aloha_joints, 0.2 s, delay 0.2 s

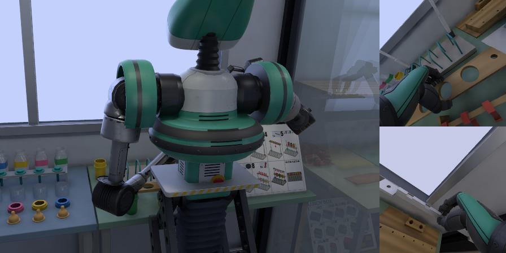R joints 39 51 -13 97 46 -77 15, 578 -384 338, 16 -1 -99, 99 -4 16, 3, tips 15 38 124, 24 55 125, 6 56 125, -10 43 56, -22 41 51. L joints -6 12 -45 117 -23 -77 47, 329 7 51, 0 -1 -100, -100 0 0, 52, tips 16 -13 125, 21 -80 125, 4 -80 125, -12 -79 121, -28 -89 109. Torso joints 355. Base. Camera -945 391 724, 89 -33 -31, -32 -94 6
[-0.100, 0.212, -0.792, 2.045, -0.410, -1.349, 0.820, 0.54, 0.016, -0.013, 0.125, 0.021, -0.080, 0.125, 0.004, -0.080, 0.125, -0.012, -0.079, 0.121, -0.028, -0.089, 0.109, 0.688, 0.888, -0.219, 1.686, 0.796, -1.337, 0.261, 0.03, 0.015, 0.038, 0.124, 0.024, 0.055, 0.125, 0.006, 0.056, 0.125, -0.010, 0.043, 0.056, -0.022, 0.041, 0.051, 0.355, 0.000, 0.000, 0.000]

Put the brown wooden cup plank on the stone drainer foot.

[0.083, 0.214, -0.788, 2.103, -0.267, -1.528, 0.785, 0.38, 0.016, -0.050, 0.115, 0.021, -0.058, 0.121, 0.005, -0.067, 0.122, -0.012, -0.074, 0.121, -0.027, -0.088, 0.110, 0.687, 0.889, -0.218, 1.687, 0.797, -1.337, 0.261, 0.00, 0.019, 0.058, 0.116, 0.021, 0.045, 0.121, 0.006, 0.049, 0.121, -0.010, 0.043, 0.056, -0.021, 0.041, 0.051, 0.355, 0.000, 0.000, 0.000]
